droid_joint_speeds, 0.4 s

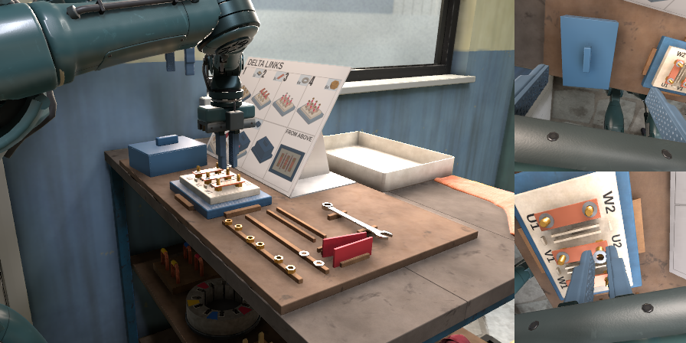R joints 101 -5 -113 65 -69 74 -25, 495 72 89, 0 0 -100, 100 -1 0, 15. L joints 107 52 -88 83 -81 106 -147, 498 321 266, 0 0 -100, 0 -100 0, 110. Torso joints 388. Base. Camera 79 -711 355, 50 81 -31, 85 -53 0

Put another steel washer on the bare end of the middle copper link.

[-0.04, -0.01, -0.02, -0.01, -0.03, -0.04, 0.00, 0.90, 0.00, 0.00, 0.00, 0.00, 0.00, 0.00, 0.00, 0.00, 0.000, 0.000, 0.000, 0.000]
